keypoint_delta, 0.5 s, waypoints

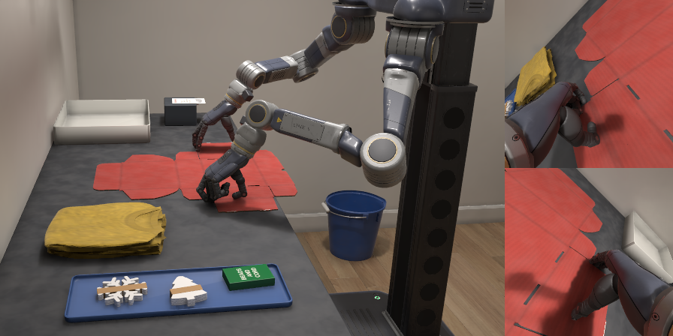R -91 557 1771, 6 100 1, -98 6 -17, 96, tips 15 -12 123, 21 105 124, 4 106 125, -13 107 122, -28 104 102. L -51 575 1374, 13 99 2, 98 -13 18, 26, tips 16 -19 106, 16 -76 108, 6 -44 74, -10 -40 66, -21 -39 59. Base. Camera 1355, 1 33 94, 100 -3 0

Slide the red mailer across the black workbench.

R535481478504498497503500502t500500500i500501500m500500500 L524479479502500499502501502t500500500i500501500r500500500l500500500 B500500500
